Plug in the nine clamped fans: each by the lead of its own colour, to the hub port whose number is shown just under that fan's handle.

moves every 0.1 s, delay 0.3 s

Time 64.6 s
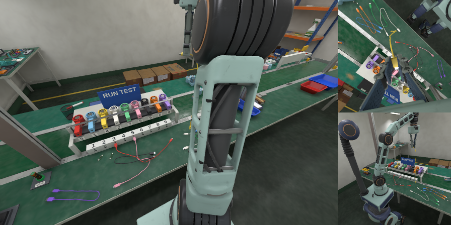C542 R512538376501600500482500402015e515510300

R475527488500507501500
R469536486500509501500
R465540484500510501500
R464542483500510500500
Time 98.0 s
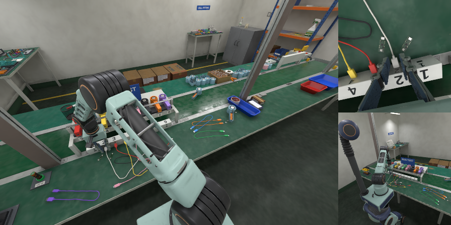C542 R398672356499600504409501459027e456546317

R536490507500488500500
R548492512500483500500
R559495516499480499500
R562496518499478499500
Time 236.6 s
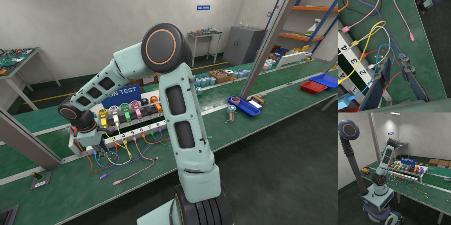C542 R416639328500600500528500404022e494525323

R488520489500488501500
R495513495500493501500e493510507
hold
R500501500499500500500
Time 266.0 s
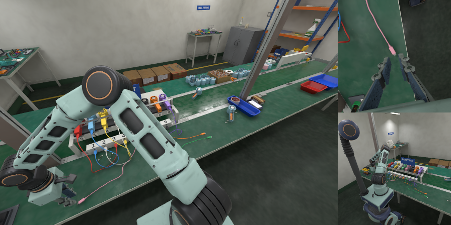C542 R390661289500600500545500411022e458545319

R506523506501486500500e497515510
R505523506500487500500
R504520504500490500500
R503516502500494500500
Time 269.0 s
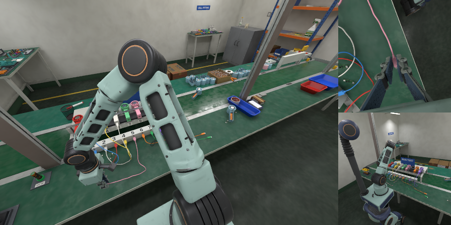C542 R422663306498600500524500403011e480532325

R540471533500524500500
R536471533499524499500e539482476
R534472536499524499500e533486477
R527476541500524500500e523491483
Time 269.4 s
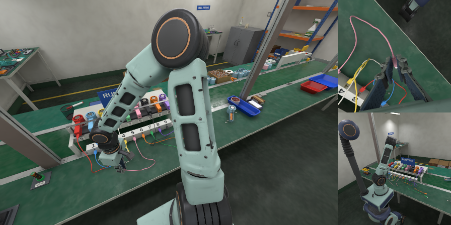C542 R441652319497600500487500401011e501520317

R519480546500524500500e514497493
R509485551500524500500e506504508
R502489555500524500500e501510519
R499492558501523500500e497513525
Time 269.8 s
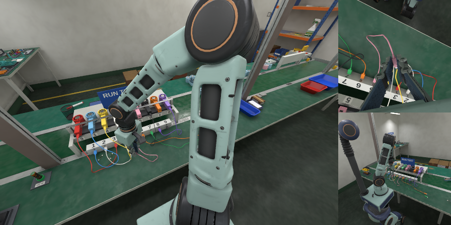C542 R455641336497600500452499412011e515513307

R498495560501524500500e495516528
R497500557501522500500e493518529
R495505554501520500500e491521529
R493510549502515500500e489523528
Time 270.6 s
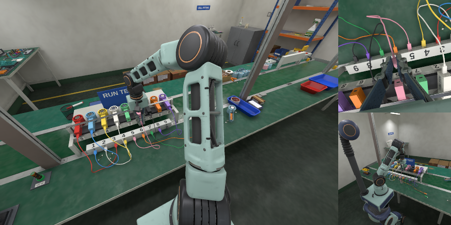C542 R454639382498600501410499457011e514526328

R497503508
R498500503
hold
hold
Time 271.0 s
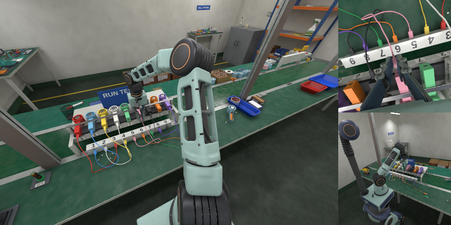C542 R452642392498600502409499459011e510534335

hold
R499500501
R497501503
R496501504
R497501504
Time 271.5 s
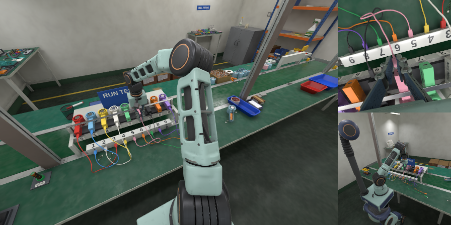C542 R451642392498600502409499459011e509535336

R498500505501501500500
R498500505
R497500506
R496500507
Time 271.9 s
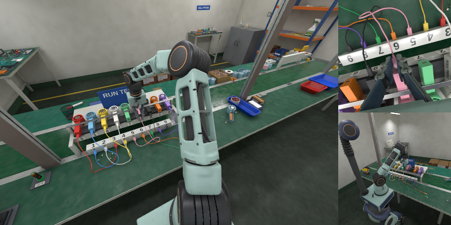C542 R450643394498600502409499459011e508536337

R496500509
R495500510
R495500512
R494500513
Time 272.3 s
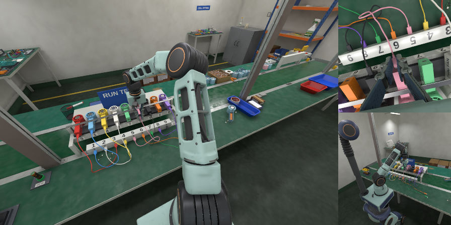C542 R449643395499600501408500460011e507537338

R494500513
R493500515503500502500
R493500517
R493500517
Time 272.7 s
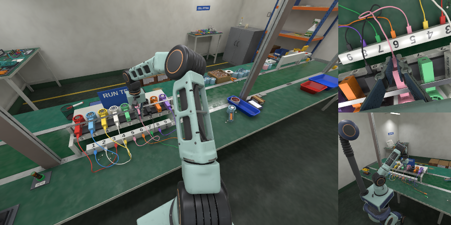C542 R449642397500600500408500460011e506539340

R493500515
hold
hold
R497499507
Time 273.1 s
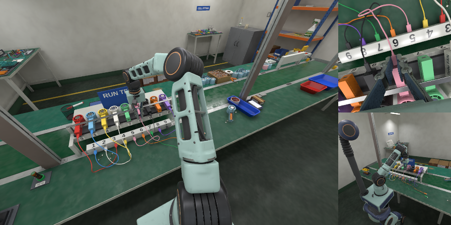C542 R448643398500600499409500459012e505541341

R499500503504500502512
R499499502
hold
hold
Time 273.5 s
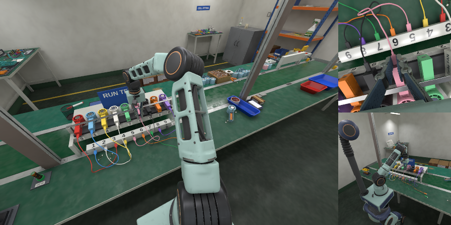C542 R448643398499600500409499459011e505540340

R498499502
R499495501
R499490501
R502483499501502501500
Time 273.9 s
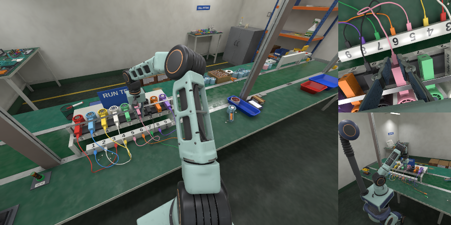C542 R449643398499600502409500459022e506539339

R508479498501504501500e510489492
R522480497500508500500
R535486496499512500500
R548493496499518500500
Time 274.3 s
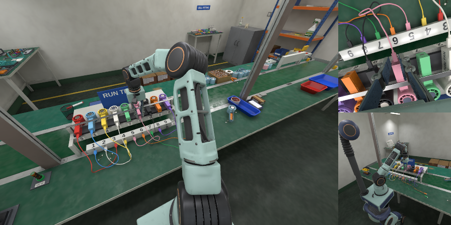C542 R449638397498600503408499461023e507537337

R558499496499522500500
R563502497499524500500
R564503497499525500500
R564504497499525500500e523490484
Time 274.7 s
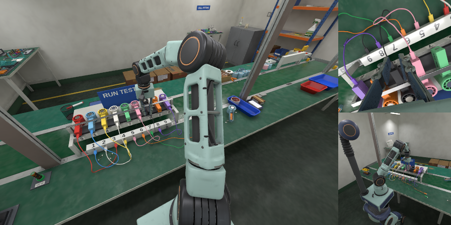C542 R466633396499600503402499482023e515530331

R565504497499525499500e522492485
R565504497499525499500e519493487
R565504497499525499500e517495488
R563506497499525500500e517498491
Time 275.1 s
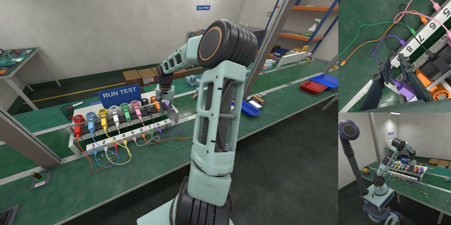C542 R494634394499600502402498519023e525523323

R561509497500524500500e516501494
R558516497500524500500e516504499
R556524497499525500500e517509505
R552534498499525500500e518514511
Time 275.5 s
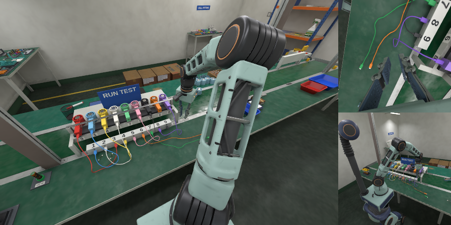C542 R521636392499600501416499554023e533522318

R548539499500525499500e518518514
R542538498500522499500
R535533498500518500500
R524523499500513500500
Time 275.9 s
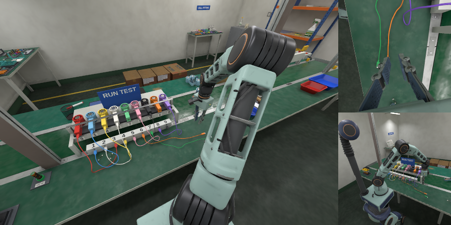C542 R545648391499600501441499581023e541525319

R516514500500508499500
R507507500500504499500
hold
hold
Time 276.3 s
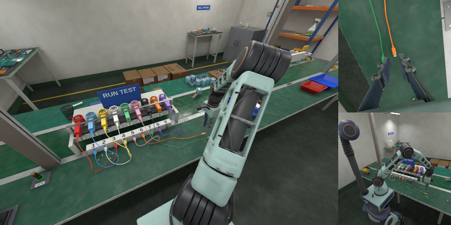C542 R558661390499600500463500593023e548533325

hold
R498505499
R495512498
R491522498
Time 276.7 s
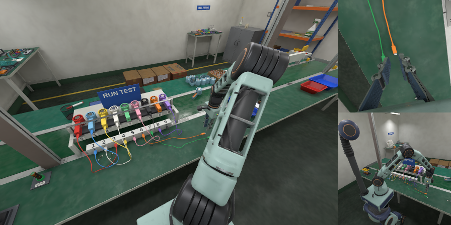C542 R559662390500600500465500594023e548534326

R489527498
R491525498
R496519499
R498512499
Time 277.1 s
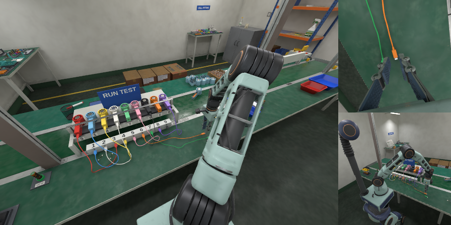C542 R557669390500600500465500594023e548536328

R499506500
R500502500
R500501500
R500500500501500500476
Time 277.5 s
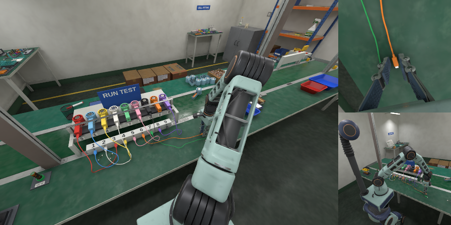C542 R555676389500600500465500594023e547540332

hold
hold
hold
hold
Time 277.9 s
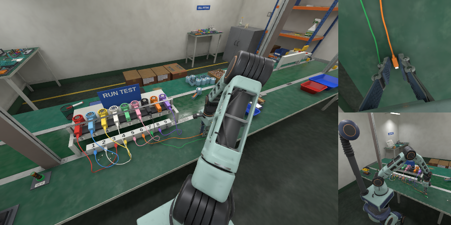C542 R555676389500600501465499594019e547540332

hold
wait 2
R500497500
R500492500
R498483498500497499500
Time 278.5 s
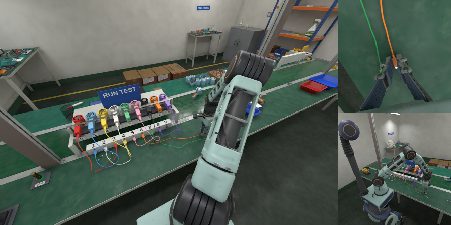C542 R555676389500600501465499594011e547540332

R494474495499492499500
R487464490499486500500e497477479
R482458486500481500500
R477453483500477500500
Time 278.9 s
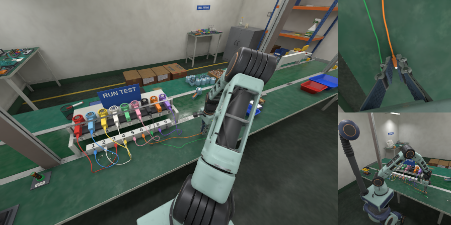C542 R554671389501600501462499592011e546537330

R472453481499475500500
R468460481499474500500
R463468480499474501500
R455478479499474501500
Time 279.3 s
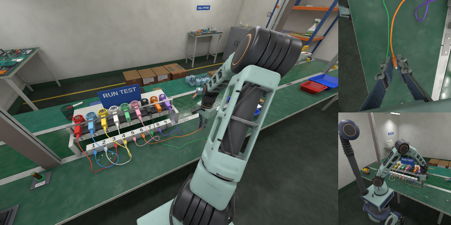C542 R546652382501600502436499577011e543525318

R449487480500474500500e485488483
R445493482500474500500
R447495486499474501500
R450496498499474501500
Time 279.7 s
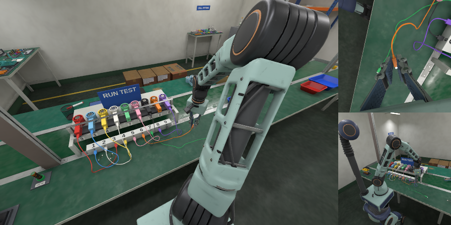C542 R528640374500600502412500547011e535515306

R454496512500474501500
R461496528500474501500
R465496540500474501500
R470500547501477501500e504527542
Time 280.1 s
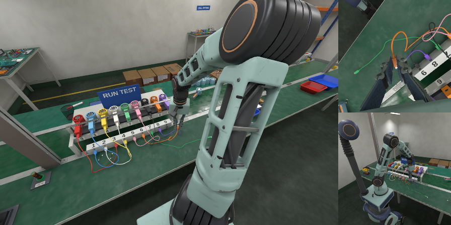C542 R506638371500600501400500509011e529513304

R473505548501479501500
R477510545501484501500
R482513540501490500500
R487513533502495500500
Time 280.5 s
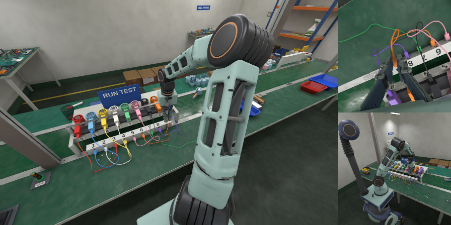C542 R492637388499600501404499472011e529521319

R492510525
R495506516
R498503508
hold
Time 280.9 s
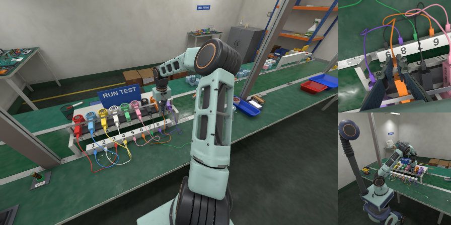C542 R484642404499600501409499459011e526534334

R500500501
hold
hold
hold
R500499501500499501500
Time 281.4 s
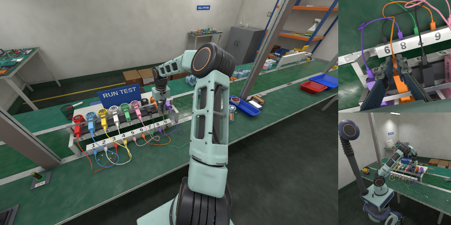C542 R483643408499600502409499459011e525537337

R499498503
R499498505
R497499506500499500500
R498500506
R497500506
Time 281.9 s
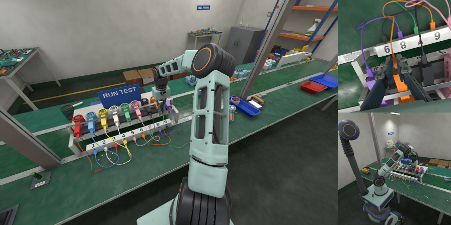C542 R483643408498600502409499459011e525538337

R496500508
R495501509
R495501510
R494501512
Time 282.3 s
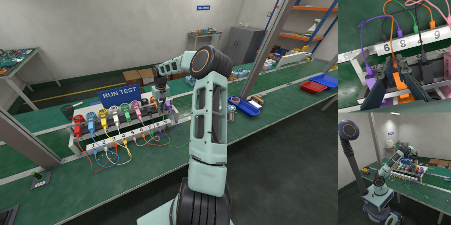C542 R483642410498600500409499458011e524539339

R494501513
R494501513
R493501515
R492501517
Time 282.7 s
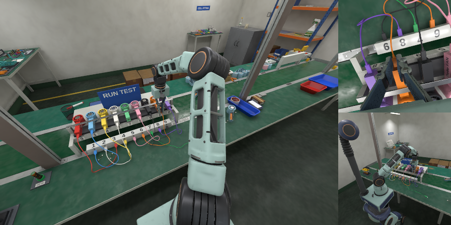C542 R482642411499600499409499458011e523541341

R492501517
R493500515
R500502501500500500500
hold
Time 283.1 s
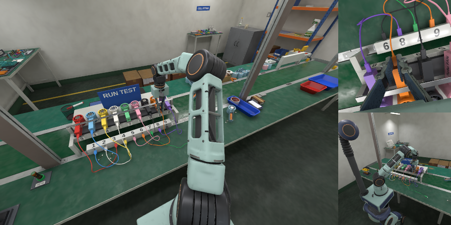C542 R481643413499600498409498458012e522543343

hold
hold
hold
hold
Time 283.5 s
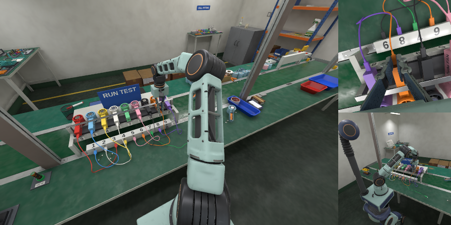C542 R481643412499600498409498459011e522543342

R500500500
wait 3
R500500500500500500512
hold
hold
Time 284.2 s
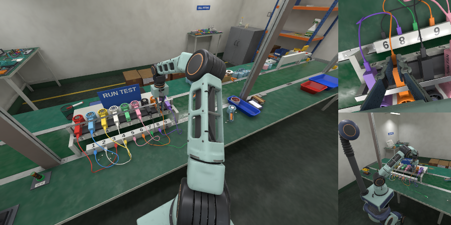C542 R481643412499600498409499458011e522542342

hold
hold
R500496500
R501491499
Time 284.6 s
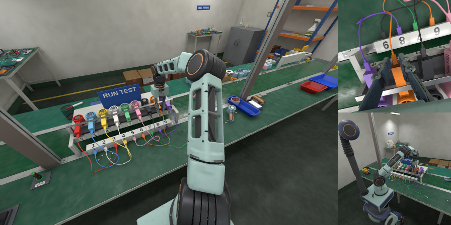C542 R481643412499600498409499458023e522543342

R505484497500502500500
R512481494500506500500
R524483490500512500500
R537487487500519500500
R550495483500526500500
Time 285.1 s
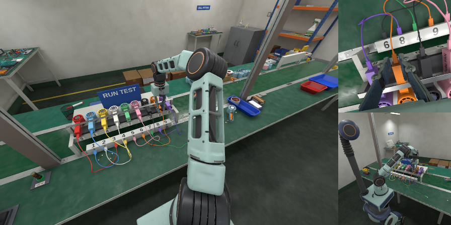C542 R482639412499600498409499460023e522540340

R559502481500531500500
R564505479499534500500
R565506479499535500500e520487477
R563510480500535499500e518490481
